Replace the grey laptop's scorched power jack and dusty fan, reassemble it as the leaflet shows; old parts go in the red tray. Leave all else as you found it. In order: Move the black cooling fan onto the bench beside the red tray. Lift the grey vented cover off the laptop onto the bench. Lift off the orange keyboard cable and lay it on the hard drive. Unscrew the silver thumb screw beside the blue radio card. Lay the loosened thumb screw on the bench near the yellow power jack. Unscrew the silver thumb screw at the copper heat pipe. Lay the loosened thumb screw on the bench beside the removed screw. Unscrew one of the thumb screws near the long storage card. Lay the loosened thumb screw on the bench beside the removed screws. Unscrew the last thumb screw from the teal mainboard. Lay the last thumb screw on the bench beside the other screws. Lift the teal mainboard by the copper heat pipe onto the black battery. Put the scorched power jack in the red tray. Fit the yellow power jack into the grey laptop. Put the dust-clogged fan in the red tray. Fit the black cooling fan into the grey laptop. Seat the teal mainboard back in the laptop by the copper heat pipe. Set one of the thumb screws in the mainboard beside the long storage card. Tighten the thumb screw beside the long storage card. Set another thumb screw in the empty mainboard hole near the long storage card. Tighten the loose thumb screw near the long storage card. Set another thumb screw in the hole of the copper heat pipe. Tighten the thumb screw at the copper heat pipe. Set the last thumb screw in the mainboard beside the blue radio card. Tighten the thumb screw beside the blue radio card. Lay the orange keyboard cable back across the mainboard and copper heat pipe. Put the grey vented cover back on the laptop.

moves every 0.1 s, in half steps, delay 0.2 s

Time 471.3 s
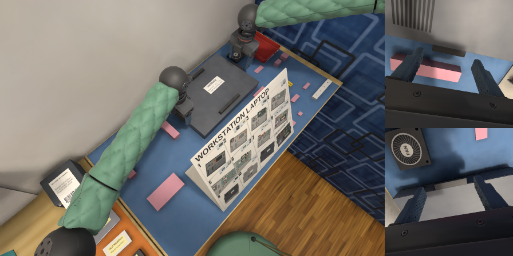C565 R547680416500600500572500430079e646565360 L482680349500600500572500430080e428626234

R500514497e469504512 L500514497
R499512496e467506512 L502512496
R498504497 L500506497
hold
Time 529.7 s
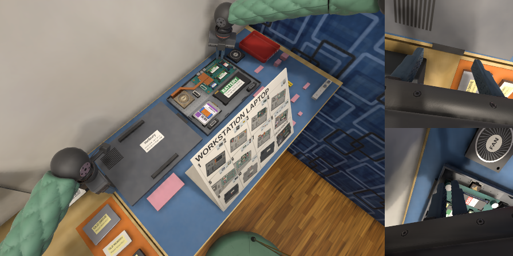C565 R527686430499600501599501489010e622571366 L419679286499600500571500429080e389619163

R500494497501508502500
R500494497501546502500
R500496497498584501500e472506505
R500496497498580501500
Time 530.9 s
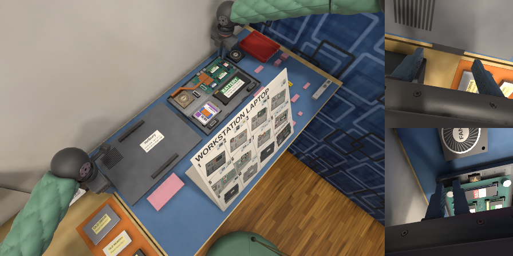C565 R530686432499600501570501429014e623571366 L419679286499600500571500429080e389619163

R482494498
R509494523
R532496534
R533496526
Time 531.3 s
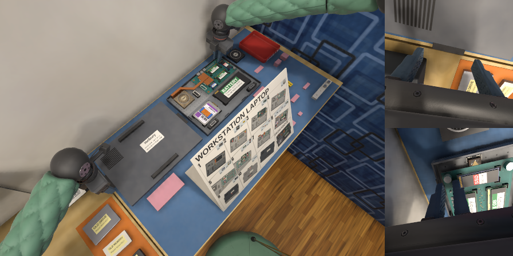C565 R524686428499600501571502429014e621570367 L419679286500600500571500429080e389620163

R517498496
R492496471e487502502
R469492460e472502505
R469494470e459506507
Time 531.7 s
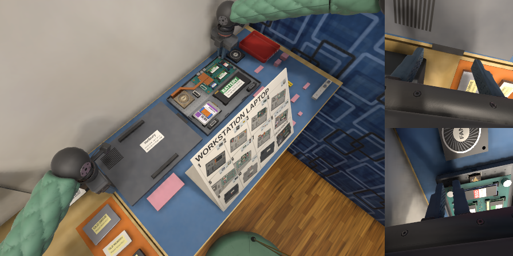C565 R530686431499600501571501429014e623571366 L419679286499600500571500429080e389620163

R483494497
R509494523
R532500534
R536498526
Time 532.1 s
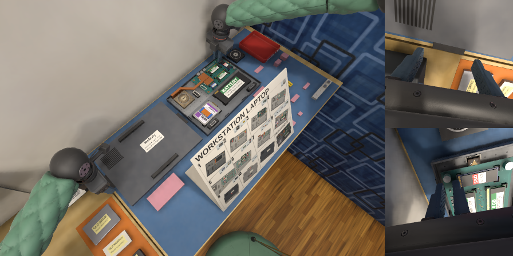C565 R524686427499600502571502429014e621570367 L419679286500600500571500429080e389619163

R518498497
R490496473
R468492462e467500506
R465494468
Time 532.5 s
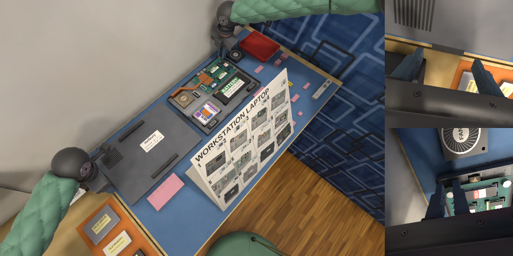C565 R530686432499600501571501429014e623571366 L419679286499600500571500429080e389620163

R482494496
R512496523
R532498534
R536498526
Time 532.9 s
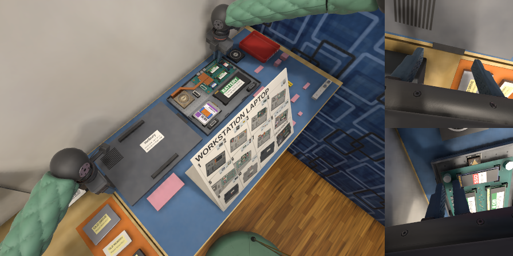C565 R524685428499600502571502429014e621570367 L419679286500600500571500429080e389619162

R519498499
R493496476
R474492464e472498505
R476494466
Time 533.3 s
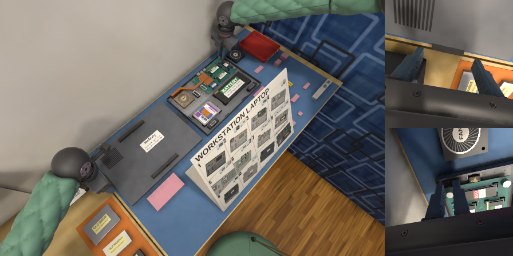C565 R530686432499600501571501429014e623571366 L419679286499600500571500429080e389620163

hold
hold
R505496494
R505496497
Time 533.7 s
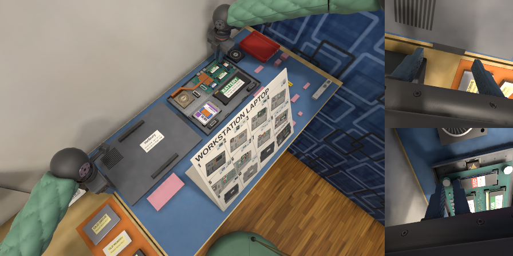C565 R526686428499600502571502429014e622570366 L418679286500600500571500429080e389620162

R498496501
R494496509
R505496521
R523496528
